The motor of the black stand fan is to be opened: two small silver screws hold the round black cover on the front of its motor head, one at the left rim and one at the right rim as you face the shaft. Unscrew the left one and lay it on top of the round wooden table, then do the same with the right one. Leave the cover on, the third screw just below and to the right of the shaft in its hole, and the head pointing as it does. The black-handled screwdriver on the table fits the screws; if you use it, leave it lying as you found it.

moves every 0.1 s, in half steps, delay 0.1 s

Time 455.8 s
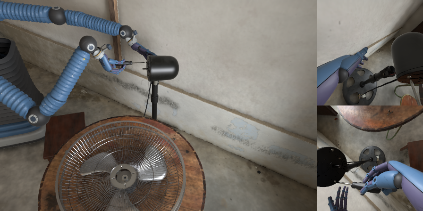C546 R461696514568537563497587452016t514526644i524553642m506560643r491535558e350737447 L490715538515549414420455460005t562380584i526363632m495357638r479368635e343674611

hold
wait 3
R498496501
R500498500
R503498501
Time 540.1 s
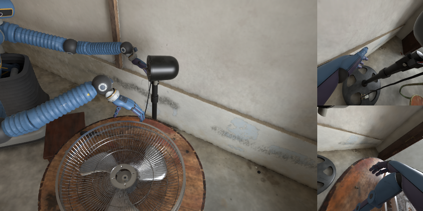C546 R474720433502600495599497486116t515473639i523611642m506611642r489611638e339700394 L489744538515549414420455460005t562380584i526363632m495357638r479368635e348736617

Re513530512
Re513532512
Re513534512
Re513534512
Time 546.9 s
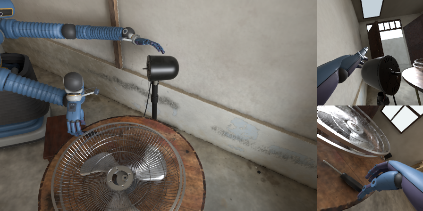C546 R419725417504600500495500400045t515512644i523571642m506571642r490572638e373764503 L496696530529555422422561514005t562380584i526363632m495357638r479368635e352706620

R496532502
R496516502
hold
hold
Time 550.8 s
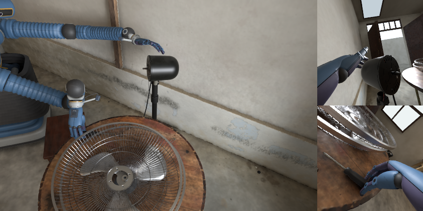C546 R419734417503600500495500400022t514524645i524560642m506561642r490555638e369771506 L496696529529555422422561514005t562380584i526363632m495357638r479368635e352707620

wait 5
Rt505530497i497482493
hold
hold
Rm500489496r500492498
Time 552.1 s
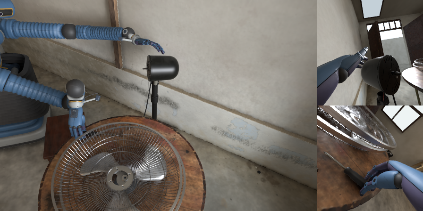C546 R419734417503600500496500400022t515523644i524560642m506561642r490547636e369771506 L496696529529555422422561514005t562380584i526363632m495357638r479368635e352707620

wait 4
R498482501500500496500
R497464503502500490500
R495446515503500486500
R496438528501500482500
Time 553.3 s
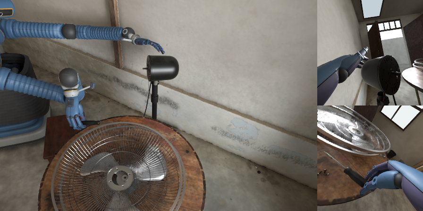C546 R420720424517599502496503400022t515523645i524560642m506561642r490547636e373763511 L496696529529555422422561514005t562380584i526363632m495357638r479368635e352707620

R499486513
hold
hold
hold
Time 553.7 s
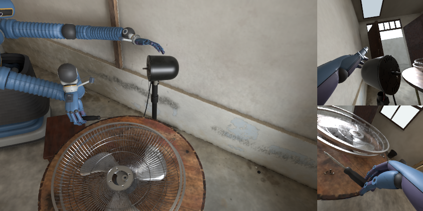C546 R420718427520598502496503400022t515523645i524560642m506561642r490547636e374761513 L496696529529555422422561514005t562380584i526363632m495357638r479368635e352706620

hold
R506486508501498493500
R514478518502494484500
R522466528503492475500
R527460534504490468500
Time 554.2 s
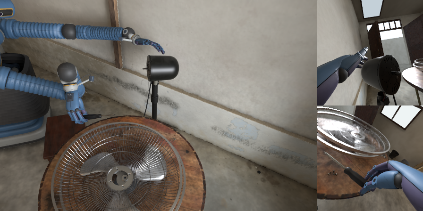C546 R423716429525597504498504400022t515523645i524560642m506561642r490547636e374760516 L496696529529555422422561514005t562380584i526363632m495357638r479368635e352706620

R533456538506490463500
R533458538506488463500
R533458538507488465500
R532458536507490465500e491508519
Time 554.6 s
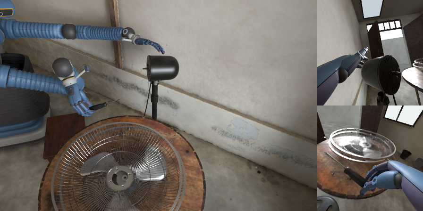C546 R431708437547587510508508401022t515523645i524560642m506561642r490547636e374755525 L496696529529555422422561514005t562380584i526363632m495357638r479368635e352706620

R533458538506490463500e490524502
R534460536504490464500e488524507
R535460538504488464500e487530501 L494496502
R532456536506488463500e486530497
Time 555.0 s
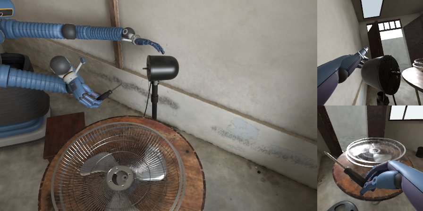C546 R440700445567572518517509402022t515523645i524560642m506561642r490547636e373756528 L496697529529555422422561514005t562380584i526363632m495357638r479368635e352707620

R530464531506490467500e484536492
R527468530506492472500e484538487
R521476524503492477500e487536484
R514482518504494483500e488530487
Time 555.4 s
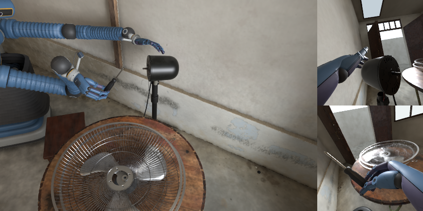C546 R448691453580554526526507404022t515523645i524560642m506561642r490547636e371761526 L496696529529555422422561514005t562380584i526363632m495357638r479368635e352706620

R506488508502498490500e491520493
hold
R498494501
hold
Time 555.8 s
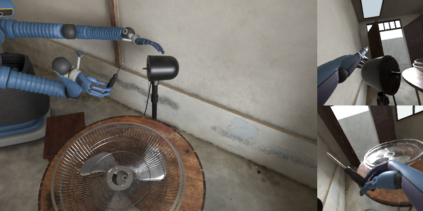C546 R450689455584547529529506405022t515523645i524560642m506561642r490547636e370764524 L496696529529555422422561514005t562380584i526363632m495357638r479368635e352706620

hold
hold
R496494502
Re493526466
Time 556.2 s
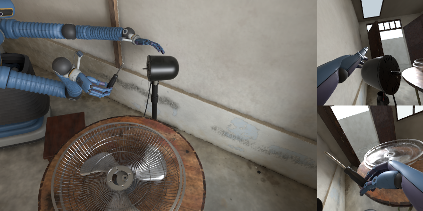C546 R450689455584547529529506405022t515523645i524560642m506561642r490547636e370764524 L496696529529555422422561514005t562380584i526363632m495357638r479368635e352706620

Re490544433
Re487548417
Re487542417
Re485538415 L494492502
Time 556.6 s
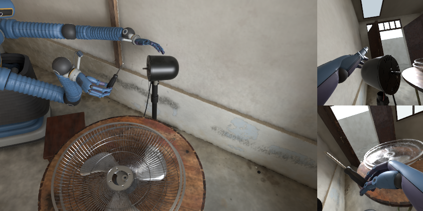C546 R450689455584547528529506404022t515523645i524560642m506561642r490547636e369770513 L496697529529555422422561514005t562380584i526363632m495357638r479368635e352707620

Re482536414
Re482530414
R498496501500498500500e480528415
Re481522417
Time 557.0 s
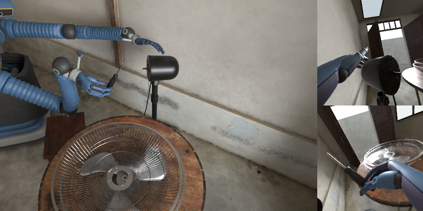C546 R450689455584547528529506404022t515523645i524560642m506561642r490547636e366776495 L496696529529555422422561514005t562380584i526363632m495357638r479368635e352706620

Re483516444
hold
hold
hold
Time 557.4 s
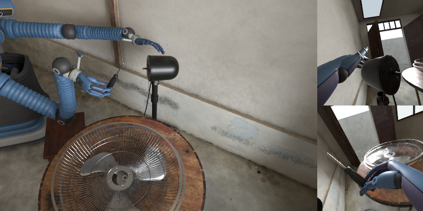C546 R450689455583547529529506405022t515523645i524560642m506561642r490547636e364778483 L496696529529555422422561514005t562380584i526363632m495357638r479368635e352706620

L494496502
hold
hold
R498494505504492498500 L494494502
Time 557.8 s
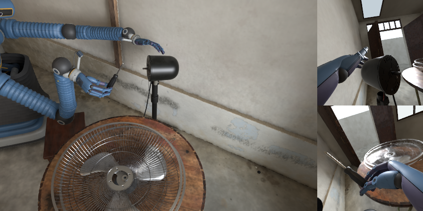C546 R450689455583547529530506405022t515523645i524560642m506561642r490547636e364778483 L496696529529555422422561514005t562380584i526363632m495357638r479368635e352707620

R500492506508484499500
R502492510513476499500
R503490514516470498500
R504490516519468499500
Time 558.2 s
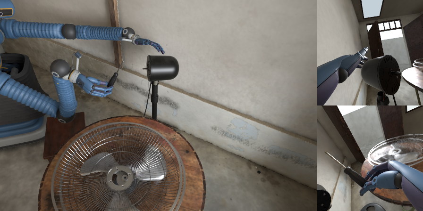C546 R451689457579544543542513410022t515523645i524560642m506561642r490547636e365777485 L496696529529555422422561514005t562380584i526363632m495357638r479368635e352707620

R504490516519466499500
R506490515519466499500
R507490517518466497500
R507490517518466497500
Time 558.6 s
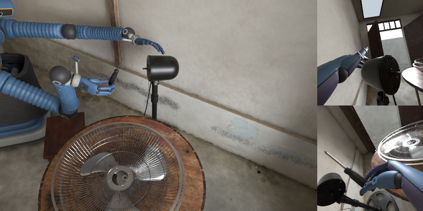C546 R452687462566535567563524426022t515523645i524560642m506561642r490547636e369772490 L496696529529555422422561514005t562380584i526363632m495357638r479368635e352707620

R507490517519466499500
R507492517520466501500
R505492517520466501500e511480511
R503494518519468505500e506492482
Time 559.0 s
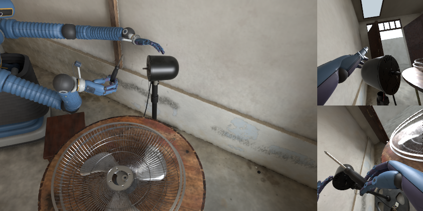C546 R453686466546524585579533448022t515523645i524560642m506561642r490547636e373765495 L496696529529555422422561514005t562380584i526363632m495357638r479368635e352706620

R501496517517468510500e498502453
R500498515517468515500e493506440
R498496516517468515500e492506438
R497496519517468515500e491506446
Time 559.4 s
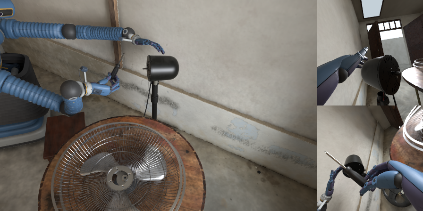C546 R452685470523514596585544473022t515523645i524560642m506561642r490547636e374763488 L496696529529555422422561514005t562380584i526363632m495357638r479368635e352706620

R499500518518470517500e491506447
R499498520518470517500e489506446
R499500518516470517500e488506444
R499500518515474520500e485506443 L494494502
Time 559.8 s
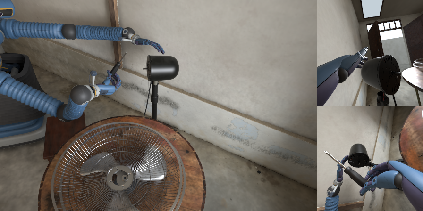C546 R451685475499503600583556499022t515523645i524560642m506561642r490547636e372763477 L496696529529555422422561514005t562380584i526363632m495357638r479368635e352707620

R497504519511480526500e484506440
R495506515505488533500e480504437
R494506511500494537500e479502433
R495506509498498538500e478498431
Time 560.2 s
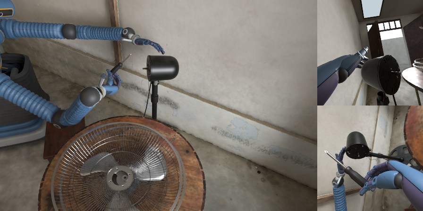C546 R450687478487494599568572513022t515524645i524560642m506561642r490547636e369764464 L496696529529555422422561514005t562380584i526363632m495357638r479368635e352707620

R495510509496500538500e479496433
R495508509496500538500e480492437
R494508511496500538500e482488440
R496506510496500538500e482484445
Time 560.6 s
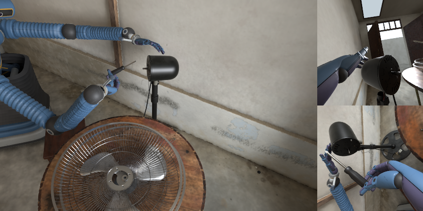C546 R449689480488493599545589512022t515524645i524560642m506561642r490547636e365762450 L496696529529555422422561514005t562380584i526363632m495357638r479368635e352707620

R495506509496500538500e483480449
R499508507496500538500e486476450
R503510507496500538500e489472453
R507510506495500535500e492470460
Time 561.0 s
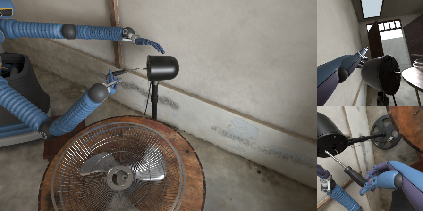C546 R449692482491492599517598510022t515524645i524560642m506561642r490547636e362757439 L496696529529555422422561514005t562380584i526363632m495357638r479368635e352707620

R508506503495500530500e496470469
R507504501497500523500e497476477
R504502500498502516500
R501500502e500492494
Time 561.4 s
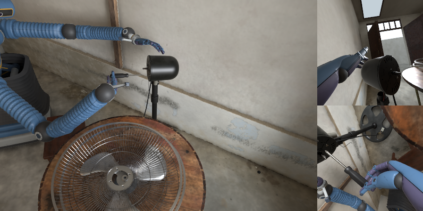C546 R452695482492493599497600507022t516524645i524560642m506561642r490547636e361751432 L496696529529555422422561514005t562380584i526363632m495357638r479368635e352707620

R499496503499500503500
hold
hold
hold
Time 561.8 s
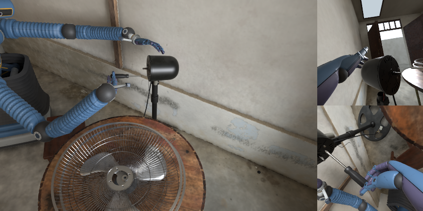C546 R452695482493493600494600506022t516524645i524560642m506561642r490547636e360749430 L496696529529555422422561514005t562380584i526363632m495357638r479368635e352706620

hold
R496494502499500498500
Re490490476
Re480474452
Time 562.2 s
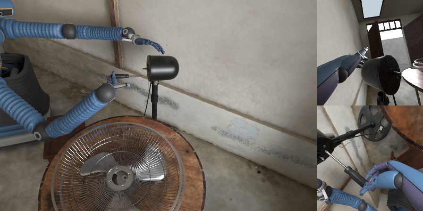C546 R452695482493493600495600506022t516524645i524560642m506561642r490547636e360749430 L496696529529555422422561514005t562380584i526363632m495357638r479368635e352706620

Re476464443
Re475462445 L494492500
Re475460450
Re477458455 L494496502
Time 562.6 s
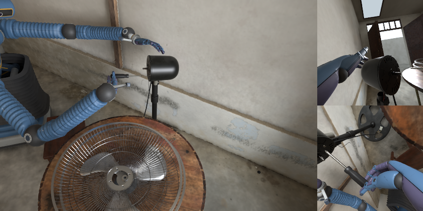C546 R452695482493494600495600506022t516524645i524560642m506561642r490547636e355742419 L496696529529555422422561514005t562380584i526363632m495357638r479368635e352707620

R498492501e479456459
Re483458464
Re485460469
Re484458472
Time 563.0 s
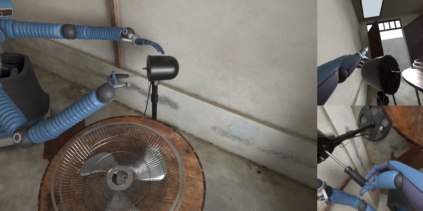C546 R452695482493493600495600506022t516524645i524560642m506561642r490547636e350732409 L496697529529555422422561514005t562380584i526363632m495357638r479368635e352707620

Re486458476
R496494500e489458479
Re491462482
Re492464486
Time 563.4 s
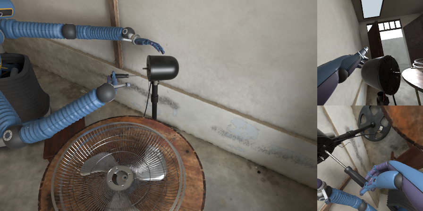C546 R452695482493493600495600506022t516524645i524560642m506561642r490547636e346723403 L496696529529555422422561514005t562380584i526363632m495357638r479368635e352707620

Re493464488
Re494464490
Re494466492
Re498466494
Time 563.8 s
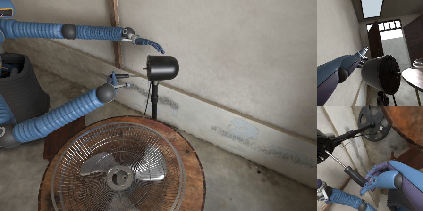C546 R452695482493493600495600506022t516524645i524560642m506561642r490547636e343714398 L496696529529555422422561514005t562380584i526363632m495357638r479368635e352707620

Re498470496
Re499472498
Re499468498
Re500472500
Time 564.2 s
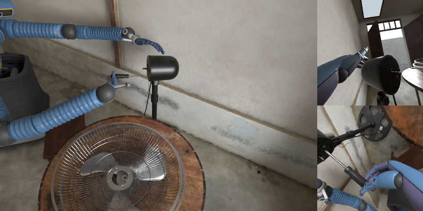C546 R452695482493493600495600506022t516524645i524560642m506561642r490547636e341706396 L496696529529555422422561514005t562380584i526363632m495357638r479368635e352707620

Re500474500
Re501470502
Re501472502
Re503470503
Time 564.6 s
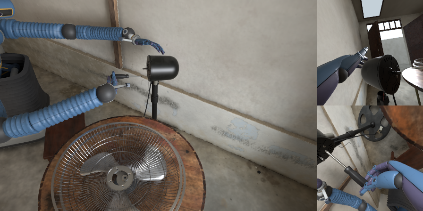C546 R452695482493493600495600506022t516524645i524560642m506561642r490547636e339699395 L496697530529555422422561514005t562380584i526363632m495357638r479368635e352707620

Re504474505
Re504476505
hold
hold
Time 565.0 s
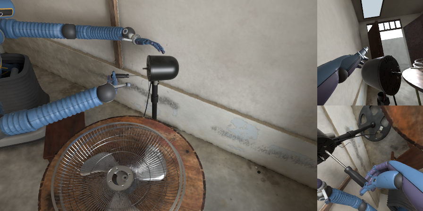C546 R452694482493493599495600507022t516524645i524560642m506561642r490547636e338693395 L496695529529555422422561514005t562380584i526363632m495357638r479368635e352706620

hold
hold
L494488500
hold
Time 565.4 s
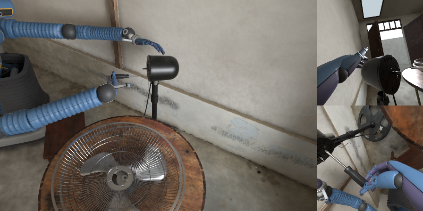C546 R452695482493493600495600506022t516524645i524560642m506561642r490547636e338692394 L496696529529555422422561514005t562380584i526363632m495357638r479368635e352707620

Li498507503r507502500
Li498504502r507499498
hold
L494494502i500499499r502499498
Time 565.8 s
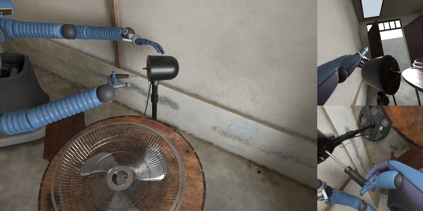C546 R452695482493493600495600506022t516524645i524560642m506561642r490547636e338692394 L496696529529555422422561514003t562380584i525368635m495356638r485369634e352706620

hold
hold
R498496501
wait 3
R503494503502498499500e513494510 L494494500
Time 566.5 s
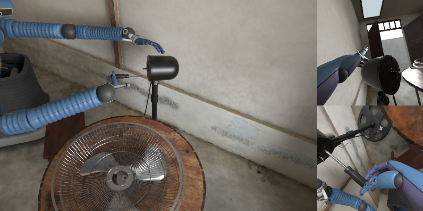C546 R452695482493493600495600506022t516524645i524560642m506561642r490547636e338692394 L496696529529555422422561514003t562380584i525367634m495356638r486369634e352706620

R510496502503498501500 L495496498
R519498503504496500500 L496498500e502496478
R526498505506494500500 L495496498e501490480
R526496505509494501500 L493496499e501494482
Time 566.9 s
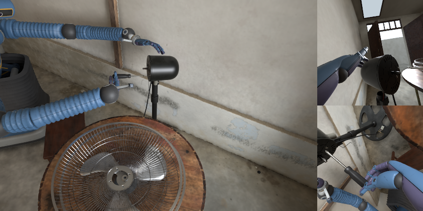C546 R455695482490491599495599509022t516524645i524560642m506561642r490547636e340691397 L496697529529555422422561514003t562380584i525367634m495356638r486369634e352706620

R526498506509494501500 L495502498e501500476
R520498502506496500500 L497498499e501498476
R512494504504496498500 L495494498e501498476
R504494500e518514517
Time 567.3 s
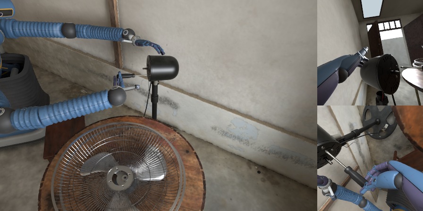C546 R460695483487485598494599514022t516524645i524560642m506561642r490547636e346691402 L497698528529555422422561514004t562380584i525367634m495356638r486369634e352704620

Re516516513
hold
hold
hold
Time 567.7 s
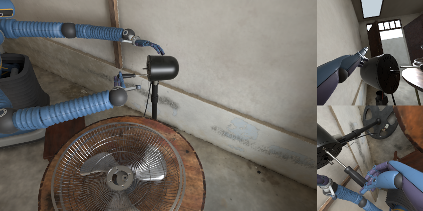C546 R461695483486485598494599514022t516524645i524560642m506561642r490547636e348693403 L496698528529555422422561514003t562380584i525367634m495356638r486369634e352704621

R496494502
hold
hold
hold
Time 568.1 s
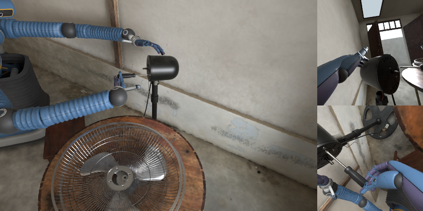C546 R461695483486485598494599514022t516524645i524560642m506561642r490547636e348693403 L496698528529555422422561514004t562380584i525367634m495356638r486369634e352704620

hold
R499496503 L494494500
R501498502 L495496498
Re513516512 L495498498e500496474
R500498500 L495498498e501494476
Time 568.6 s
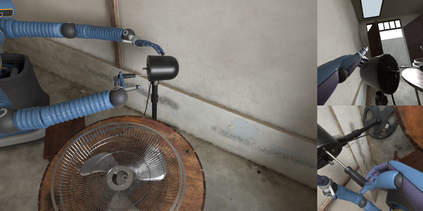C546 R461696483486485598494599514022t516524645i524560642m506561642r490547636e348693403 L496698527529555422422561514004t562380584i525367634m495356638r486369634e352704620

R500496500
hold
hold
hold
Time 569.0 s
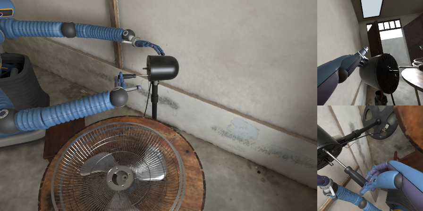C546 R461696483486485598494599514022t516524645i524560642m506561642r490547636e348695403 L497698527529555422422561514004t562380584i525367634m495356638r486369634e352703620

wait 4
L494494502
hold
hold
L496496502
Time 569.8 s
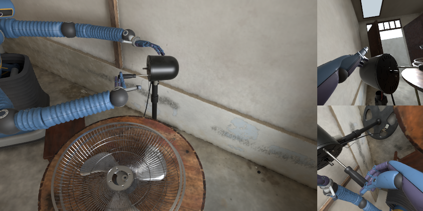C546 R461696483486485598494599514022t516524645i524560642m506561642r490547636e348694403 L497698527529555422422561514004t562380584i525367634m495356638r486369634e352703620

L496498500
L495498498e500498474
L496496500
hold
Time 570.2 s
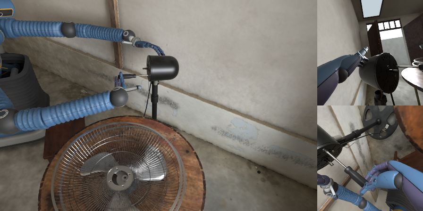C546 R462696483486485598494599514022t516524645i524560642m506561642r490547636e348694403 L497699527529555422422561514004t562380584i525367634m495356638r486369634e352702620

hold
R498494501
hold
hold
